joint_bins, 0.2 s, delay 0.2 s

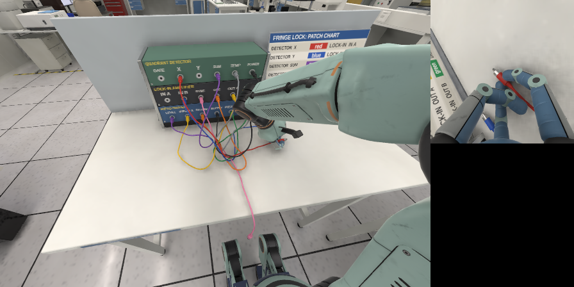R joints -9 -1 112 -48 66 -63, 427 -104 873, 9 -65 -76, -9 75 -65, 18, tips 0 28 102, 11 3 144, -11 3 144. Torso joints 36. Base. Head -9 49. Camera 96 198 1276, 65 -10 -75, -15 -99 0

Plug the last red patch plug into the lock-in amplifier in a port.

128 126 128 129 129 127 6 128 128 128 128 128 128 128 128 128 128 128 128 128 128 128
